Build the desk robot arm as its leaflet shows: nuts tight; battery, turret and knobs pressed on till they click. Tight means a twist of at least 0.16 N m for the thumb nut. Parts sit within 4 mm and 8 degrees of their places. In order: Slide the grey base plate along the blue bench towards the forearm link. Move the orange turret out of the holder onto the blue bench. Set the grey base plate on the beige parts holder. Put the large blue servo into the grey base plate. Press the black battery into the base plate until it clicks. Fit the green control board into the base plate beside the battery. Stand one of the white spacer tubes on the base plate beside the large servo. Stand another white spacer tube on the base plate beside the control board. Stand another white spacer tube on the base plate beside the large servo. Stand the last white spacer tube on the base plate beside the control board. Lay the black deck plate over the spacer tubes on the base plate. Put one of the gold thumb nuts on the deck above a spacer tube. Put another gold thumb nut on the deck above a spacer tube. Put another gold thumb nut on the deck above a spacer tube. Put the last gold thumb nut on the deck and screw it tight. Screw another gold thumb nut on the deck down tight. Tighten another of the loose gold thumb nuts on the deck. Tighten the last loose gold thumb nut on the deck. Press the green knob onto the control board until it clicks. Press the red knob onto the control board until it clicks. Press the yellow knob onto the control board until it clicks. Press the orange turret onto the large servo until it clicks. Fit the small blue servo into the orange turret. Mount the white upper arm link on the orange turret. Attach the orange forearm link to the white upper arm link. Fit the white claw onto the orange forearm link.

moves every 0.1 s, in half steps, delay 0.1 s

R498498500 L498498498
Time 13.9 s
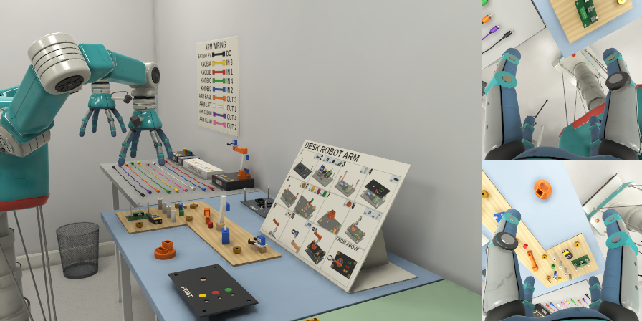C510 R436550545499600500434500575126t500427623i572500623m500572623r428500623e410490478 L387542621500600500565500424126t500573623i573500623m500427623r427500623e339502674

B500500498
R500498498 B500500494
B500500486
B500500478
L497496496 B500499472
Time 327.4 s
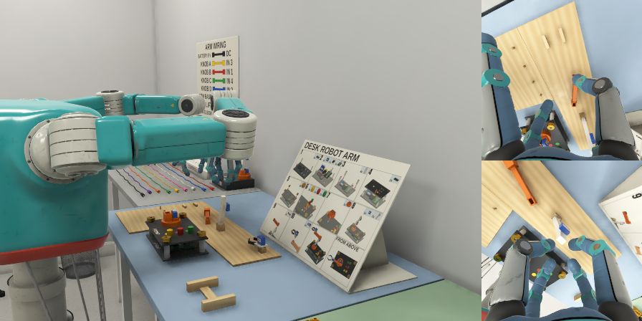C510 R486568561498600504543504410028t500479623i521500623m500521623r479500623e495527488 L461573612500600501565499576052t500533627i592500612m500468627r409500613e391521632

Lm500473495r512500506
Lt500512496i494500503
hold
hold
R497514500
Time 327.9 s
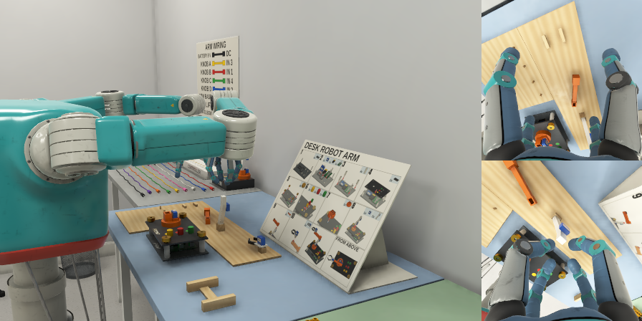C510 R486569561498600504543504410028t500479623i521500623m500521623r479500623e495527488 L461573612500600501565499576126t500573623i574500623m500428624r427500623e391521632

R496534499 Li499500500
R496550499 Lt500499500
R497552500501498498500t500504500i496500500m500496500r504500500
R497542500t500505500i495500500m500495500r505500500
R497524500t500505500i495500500m500495500
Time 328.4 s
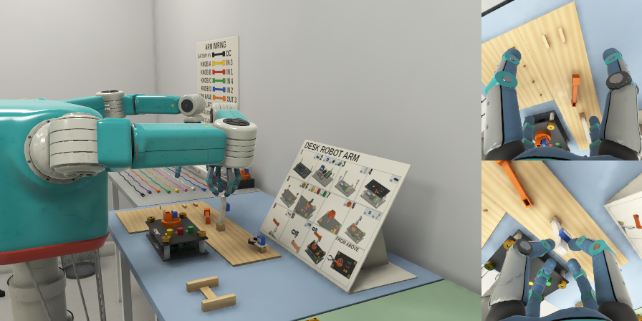C510 R486579562498600504543504410027t500479623i521500623m500520623r479500623e495532487 L461573612500600501565499576126t500573623i572500623m500427623r427500623e391521632

R498510499t500505500i495500500m500495500r505500500
Rt500505500i495500500m500495500r505500500
Rt500505500i495500500m500495500r505500500
Rt500505500i494500500m500495500r505500500
Rt500500499i494500500m500499500r505500500
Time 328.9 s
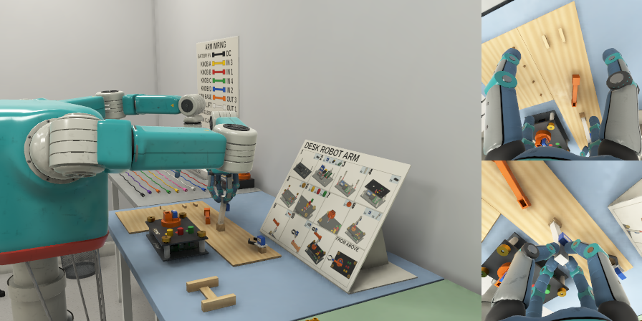C510 R486582562498600504543504410014t500487623i514500623m500514624r486500623e494534487 L461573612500600501565499576126t500572623i572500623m500427623r427500623e391520632

Rt500499499i494500500
Rt500506497i493500497m500491496r507500497
Rt500516492i481500487m500478487r519500487
R497496500t500523486i470500475m500468476r530500476 Lt500496500i496500500m500504500r505500500
R497484500t500525483i468500472m500465472r533500472 Lt500488500i488500500m500512500r512500500
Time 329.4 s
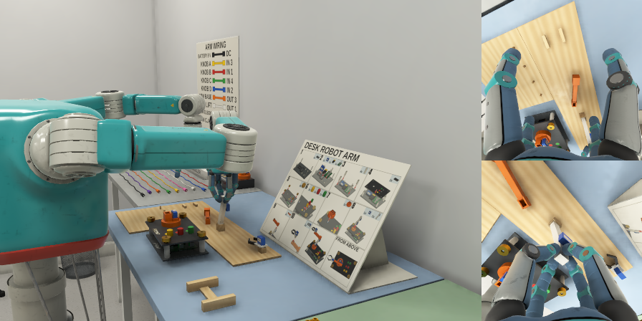C510 R486582562498600504543505410010t500489623i509500623m500513624r489500623e494534487 L461573612500600501565499576126t500572623i572500623m500427623r427500623e391521632

R498470499500502500500i469500473m500466473r532500474 Lt500488500i488500500r512500500
R498460499i469500474 Lt500490500i489500500m500510499r511500500
R495454496 Lt500493500i496500500m500509499r504500500
R477446491e502480497 Lt500495500i496500500m500504500r504500500
R457442481498502499500e502482497 Lt500496500i496500500m500504500r504500500
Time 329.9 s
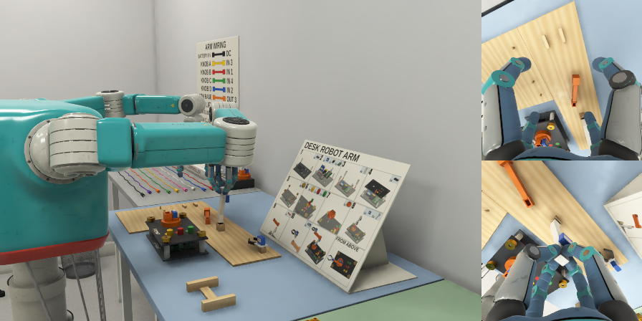C510 R485575562498600504543505410009t500489623i509500623m500512623r490500623e495530488 L461573612500600501565499576102t500558623i558500623m500442623r442500623e391520632

R432448471498504499500e504480495 Lt500502500r504500500
R412458461e505464489 Lt500500499i497500500r503500500
R404462455497502500500e503460492 Lt500502500m500502500r502500500
R406464456496504499500e497456500 Lt500494500i489500500m500511500r511500500
R417470462e494458505 Lt500498500i497500500m500504500r504500500e500496500
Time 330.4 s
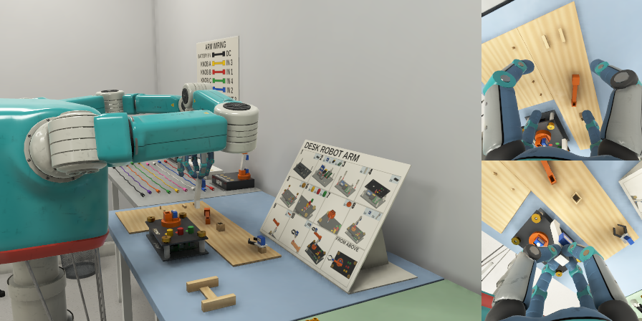C510 R467562553499600503541503409009t500490623i509500623m500512623r490500623e496522486 L461573612500600501565499576096t500556623i554500623m500446623r446500623e391520632

R429474468e491468509 L498496499t500491500i488500500m500511500r512500500
R444488474497502500500 Lt500501500i505500500m500495500r495500500
R463500483 Lm500494500
R481512491
R492516497
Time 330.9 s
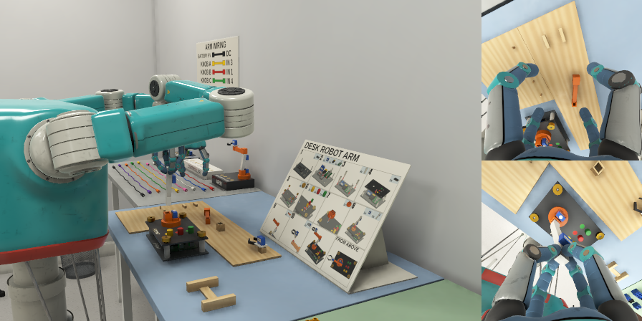C510 R450558545500600501539501408009t500490623i509500623m500512623r490500623e494515488 L461573612500600501565499576088t500552623i550500624m500450624r450500624e391520632

R498510499t500524483i470501475r531501475
hold
R498498499
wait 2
R500500500500502500500
R503504500
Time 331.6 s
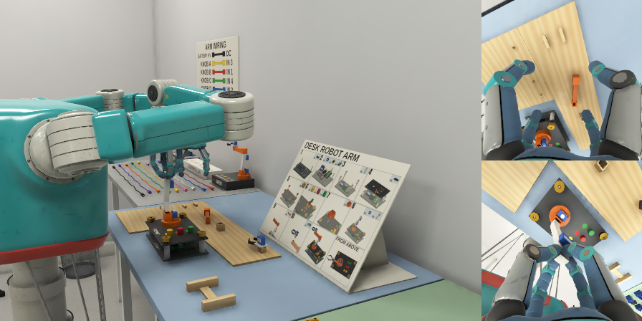C510 R449561545500600501539501408009t500490623i509500623m500512623r490500623e494517488 L461573612500600501565499576093t500554623i553500624m500447623r447500623e391520632

R503504500502502501500
R500504500
R498504499
R498506499t500525482i470501476r531501475
R498508499
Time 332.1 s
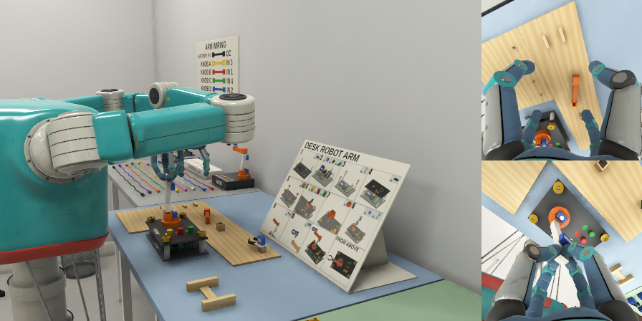C510 R450563545499600502537502407009t500490623i509500623m500512623r490500623e495518487 L461573612500600501565499576093t500554623i553500624m500447623r447500623e391520632

R498508499
R498508499
R498508499i470501476m500466473r531501475
R498508499i470501476r531501475
R498508499i470501476r531501476
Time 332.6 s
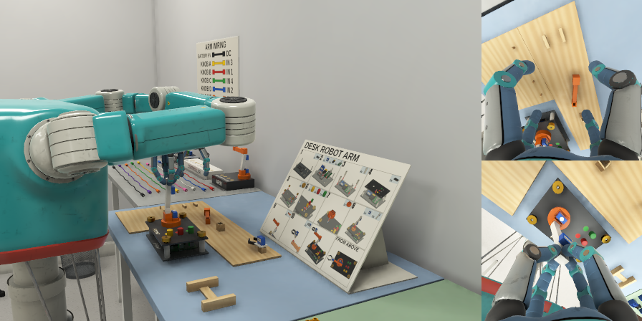C510 R450566545499600501537502407009t500490623i509500623m500512623r490500623e495520487 L461573612500600501565499576093t500554623i553500624m500447623r447500623e391520632

R498508499i470501477r531501476
R498508499i471501477r531501476
R498506499i470502476r531501475
R498504499i470502476r531502475
Ri470502476r531502475
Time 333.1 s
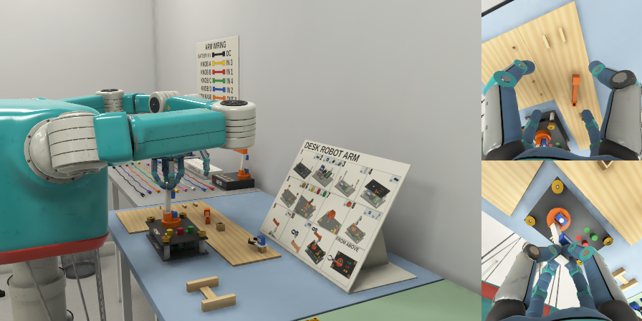C510 R450568545499600502537502407009t500490623i509500623m500512623r490500623e495522487 L461573612500600501565499576093t500554623i553500624m500447623r447500623e391520632

Ri471502477r531502476
Ri471502477r531502476
Ri471502477r531502476
Rt500520487i477502484m500472481r525501483 Lt500493500i497500500m500504500r504500500
Rt500507496i491501495m500490495r509501495 L501500496t500485500i489500500m500511500r511500500
Rt500499500i501500500m500501500r499500500 L503504492t500487500m500511500r511500500
Rt500498500i502500500m500502500r498500500 L507510488i489500500m500512500r511500500
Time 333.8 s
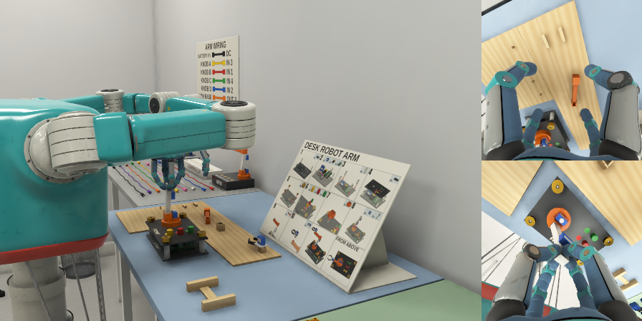C510 R450569545499600502537502407011t500489623i510500623m500513624r489500623e495522487 L461574612500600501565499576078t500544623i548500624m500452623r452500623e391520632

R500500500t500497500i503500500m500503500r497500500 L510514483t500495500i488500500m500512500r512500500
Rt500496500i504500500m500503500r496500500 L514520478t500489500i488500500m500512500r512500500
R498496499t500494500i507500500m500505500r494500500 L516524472t500488500i487500500m500512500r512500500
R497480500t500496500m500503500r496500500 L518526469t500488500i488500500m500511500r512500500
R497464500500502500500i505500500r497500500 L518528469t500495499i492500498m500508498r508500498
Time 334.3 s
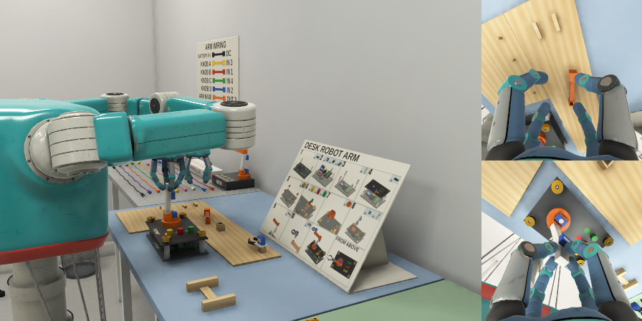C510 R450568545499600501537502407021t500483623i515500623m500518624r484500623e495522487 L465580606500600501565499576047t500530623i531500624m500469624r469500624e395522629

R498452499498508499500t500494500i508500500m500506500r493500500 L517526470t500497500i496500500m500503500r503500500
R505450496498514499500 L516524472t500495499i493500498m500506498r506500498
R527470490500520497500 L515520476t500490496i487500495m500513495r513500495
R550494482500524497500 L513518479t500498499i496500499m500503499r503500499
R569518476497526498500 L511514481t500503501i503500501m500497501r497500501
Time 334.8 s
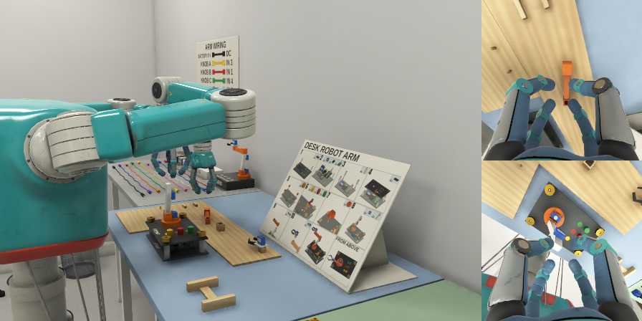C510 R454559544501600501526501403034t500476623i524500623m500524624r477500623e495516486 L470587599500600501565499576025t500520621i519500621m500481620r481500620e402527624

R580532474497528498500 L509512484i507500503m500494503r493500503
R584538472497528498500 L507510488m500496502
R586540471497528498500 L504508488r498500501
R587540472498528496500 L501504491
R587538472498528496500 L502502494
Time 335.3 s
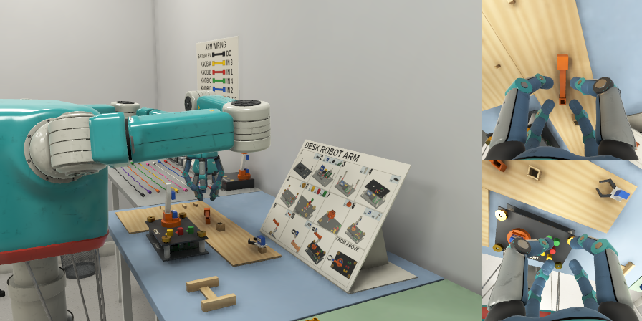C510 R477569537502600497500497400034t500476623i524500623m500524624r476500623e501521472 L472591595500600501565499576035t500524623i524500623m500476623r475500623e405529622

R584536472500530497500
R584538472500530497500
R580536472498526496500
R572532476498524496500
R560524482501520496500
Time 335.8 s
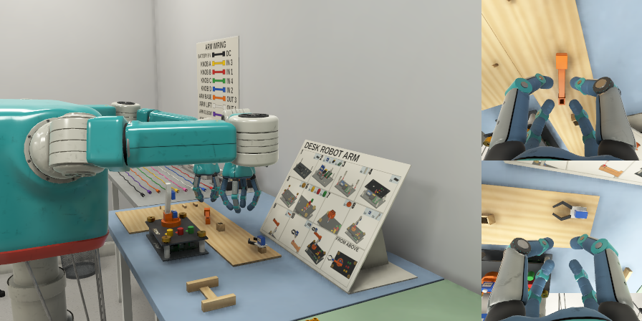C510 R500580530504600495473496404034t500476623i524500623m500524624r476500623e504526461 L473591595500600501565499576035t500524623i524500623m500476623r475500623e405529621

R546520484500516497500
R531512488500512497500
R520508493
hold
R501498498500502500500
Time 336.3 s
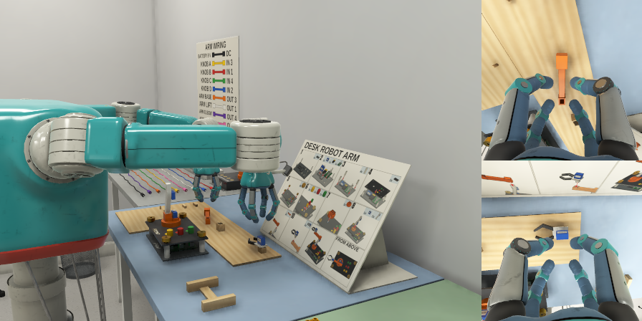C510 R510585527505600494463497407034t500476623i524500623m500524624r476500623e505528457 L473591595500600501565499576035t500524623i524500623m500476623r475500623e405529621

hold
hold
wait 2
L497516498
L498534496
L498548496
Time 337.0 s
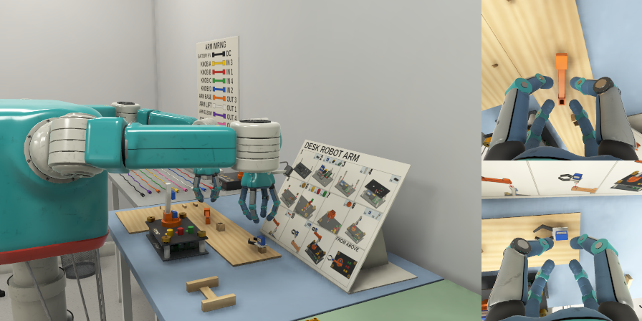C510 R510585527505600494462497408034t500476623i524500623m500524624r476500623e505528457 L472592595500600501565499576035t500524623i524500623m500476623r475500623e405530621

L500552497t500496500i496500500m500504500r504500500
L498542499t500495500i495500500r505500500
L498524499m500505500
L498510499t500495500i495500500m500505500r505500500
L498502499t500495500i495500500m500505500r505500500
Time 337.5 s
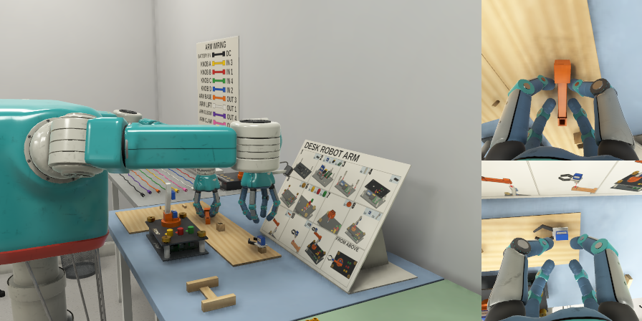C510 R510585527505600494462497408034t500476623i524500623m500524624r476500623e505528457 L472604594500600501565499576027t500520623i521500623m500479623r479500623e406537620

Lt500495500i495500500m500505500r505500500
Lt500495500i495500500m500505500r505500500
Lt500501500i500500499m500501500r505500500
Lt500492495i487500493m500513493r513500493
Lt500483489i475500484m500525484r524500484
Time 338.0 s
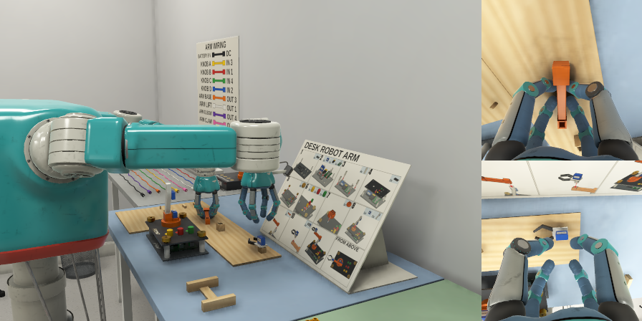C510 R510585527505600494462497408034t500476623i524500623m500524624r476500623e505528457 L472605594500600501565499576019t500516624i517500623m500484624r484500624e406537620

Lt500476484i467500476m500532475r531500475
Lt500478486i469500478m500531477r530500477
hold
L498494499500502500500
L498484499500508500500
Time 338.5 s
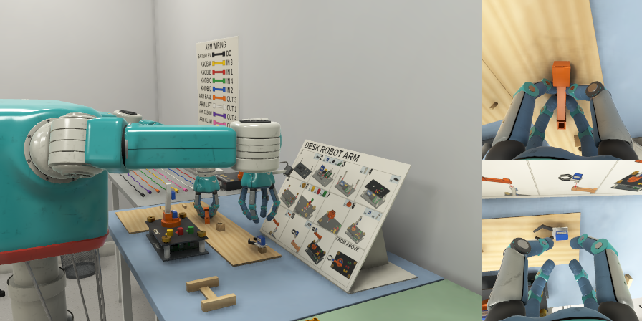C510 R510585527505600494462497408034t500476623i524500623m500524624r476500623e505528457 L472605594500600501565499576014t500513622i514500622m500486622r486500622e406537620

L498472499500516500500
L498468496500526500500
L494470491500534500500
L491472486500536500500
L487472481500538500500
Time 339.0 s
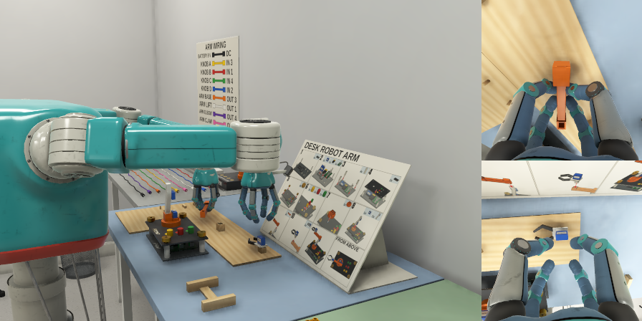C510 R510585527505600494462497408034t500476623i524500623m500524624r476500623e505528457 L472598593500600501580499560014t500513622i514500622m500486622r486500622e405534621

L485472477499538502500
L486474475499538502500
L485476477500538500500
L485476477500538500500
L486474478500538500500
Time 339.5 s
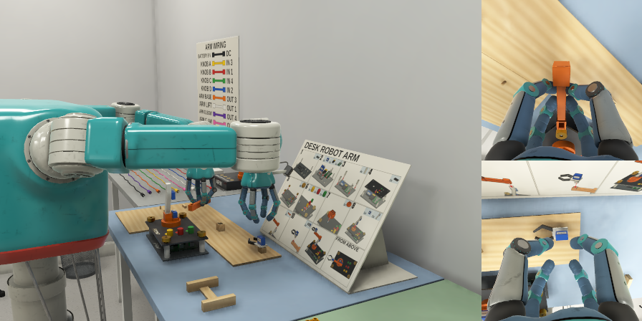C510 R510585527505600494462497408034t500476623i524500623m500524624r476500623e505528457 L468592587500600501596500527014t500513622i514500622m500486622r486500622e405530622

L486476478500536500500
L485476477500536500500
L485474477500538500500
L486474475500538500500
L486476475500538500500
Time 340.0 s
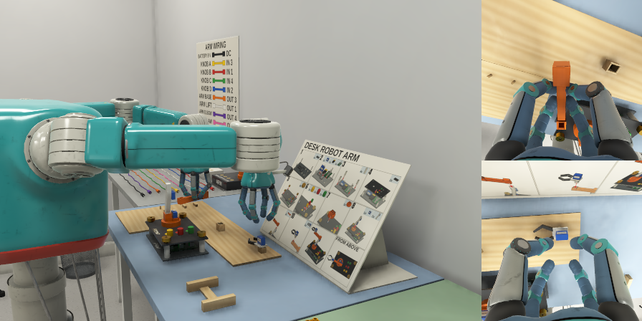C510 R510585527505600494462497408034t500476623i524500623m500524624r476500623e505528457 L465586581500600501600500492014t500513622i514500622m500486622r486500622e404527622

L485476477499538502500
L485474479499536502500
L486474478500536500500
L485476477500538500500
L485476477500538500500t500480487
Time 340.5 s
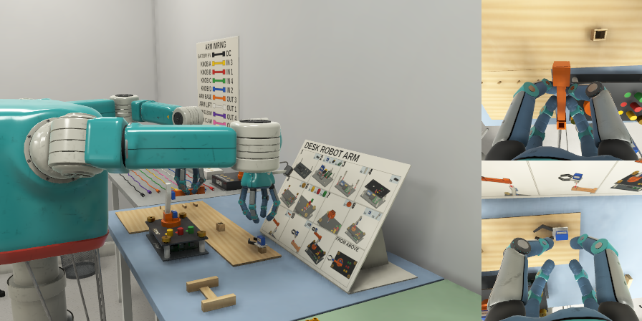C510 R510585527505600494462497408034t500476623i524500623m500524624r476500623e505528457 L461580575500600500591500458014t500513622i514500622m500486622r486500622e405523621

L485476477500538500500
L486476478500538500500
L486476475502538501500
L486476475500536500500
L485474477500536500500
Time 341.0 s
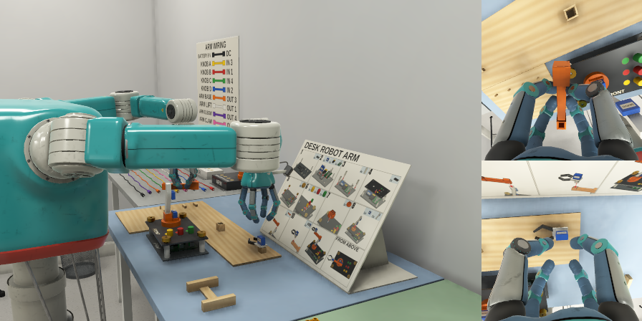C510 R510585527505600494462497408034t500476623i524500623m500524624r476500623e505528457 L457574569500600501570501428014t500513622i514500622m500486622r486500622e406520620

L485474479500538500500
L486476478500538500500
L486476475500538500500
L485476477500538500500
L485476477500538500500
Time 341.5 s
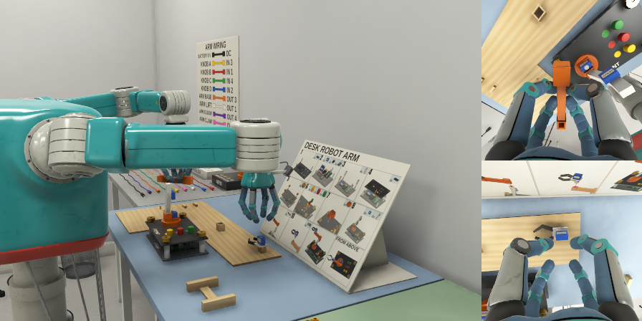C510 R510585527505600494462497408034t500476623i524500623m500524624r476500623e505528457 L454568563500600501540500408014t500513622i514500622m500486622r486500622e407517619

L485476477499536502500
L485474477500536503500m501531476
L485474477502538501500
L485476477500538500500
L486476478500538500500
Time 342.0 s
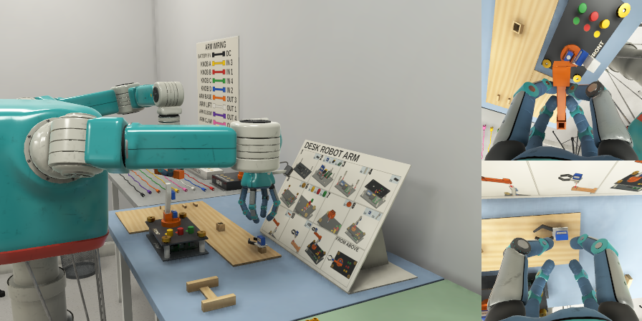C510 R510585527505600494462497408034t500476623i524500623m500524624r476500623e505528457 L450562557500600501506501400014t500513622i514500622m500486622r486500622e409514616

L486476478500538500500
L486478475500538500500
L489490482500538500500
L493504490500536500500
L496514495500524500500
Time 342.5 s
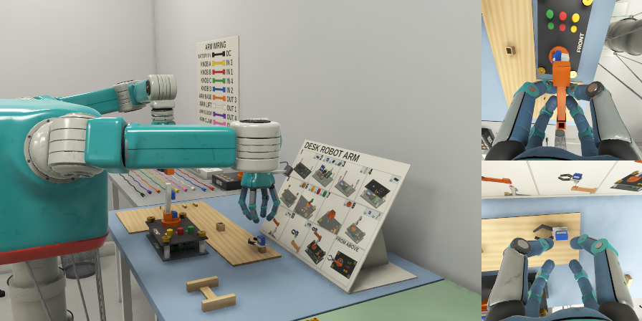C510 R510585527505600494462497408034t500476623i524500623m500524624r476500623e505528457 L447558551500600501470501405014t500513622i514500622m500486622r486500622e411513614

L497516498500512500500
L498510499
L498502499
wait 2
L498500499
L500504497503496500500
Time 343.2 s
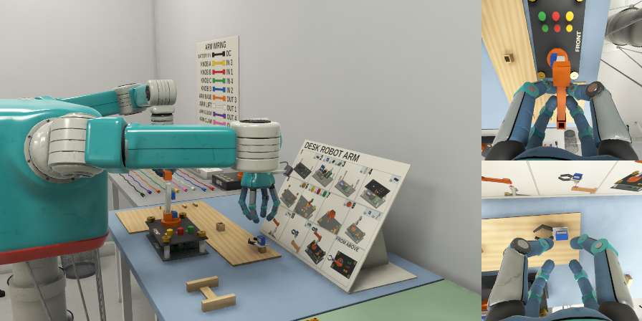C510 R510585527505600494462497408034t500476623i524500623m500524624r476500623e505528457 L447561551500600501462501408014t500513622i514500622m500486622r486500622e411515614

L501506496506496499500
L501506496506496499500t500481488i470499478m501531476r530499476
L500506497i470499478m501531476r530499476
L498506499i470499478m501531476r530499476
L498506499m501531476r530499477
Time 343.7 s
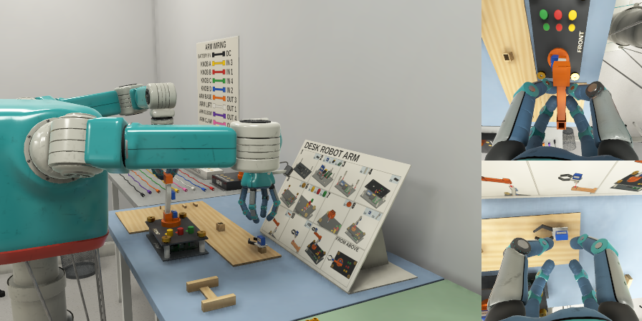C510 R510585527505600494462497408034t500476623i524500623m500524624r476500623e505528457 L447563551500600504464504407014t500513622i514500622m500486622r486500622e413515612

L498506499m501531476r530499477
L498508499i470499479m501531476
L498510499i470499478m501531475r530499476
L498508499i470499478m501531475r530499476
L498508499i470499478m501531475r530499476
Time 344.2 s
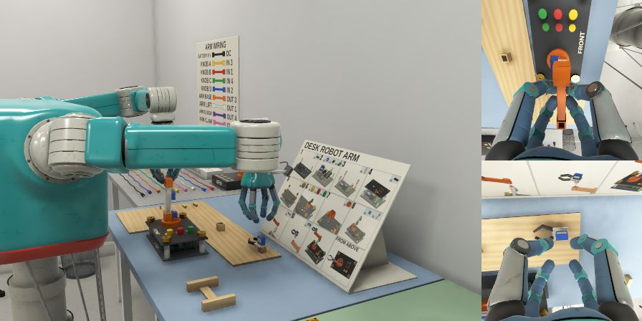C510 R510585527505600494462497408034t500476623i524500623m500524624r476500623e505528457 L447566551500600504465504407014t500513622i514500622m500486622r486500622e413517612

L498508499i470499478m501531475r530499476
L498506499i470499478m502531475r530499476
L498502499i470499478m502531475r530499476
L498500499i470499478m502531475r530499476
Li470499478m502531475r530499476
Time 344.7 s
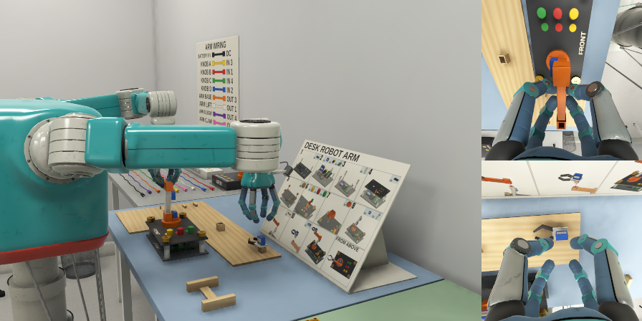C510 R510585527505600494462497408034t500476623i524500623m500524624r476500623e505528457 L447569551500600504464504407014t500513622i514500622m500486622r486500622e413518612

Li470499478m502531475r530499476
Li470499478m502531475r530499476
Lt500490495i483499491m501518490r517499490
Lt500501500i499500500m500501500r501500500
Lt500501500i501500500m500499500r499500500
Lt500502500i503500500m500497500r497500500
Lt500503499i503500499m500497499r497500499
Lt500503500i503500500m500497500r497500500
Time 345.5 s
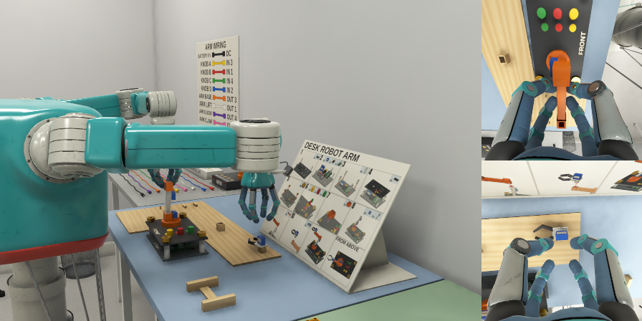C510 R510585527505600494462497408034t500476623i524500623m500524624r476500623e505528457 L447569551500600504464504407019t500516622i517500622m500483623r484500623e413518613

Lt500503500m500497500r497500500
hold
Li502500500r498500500
Lt500502501i502500501m500498501r498500501
hold
Lt500502501i502500501
L498488499m500499500r499500500
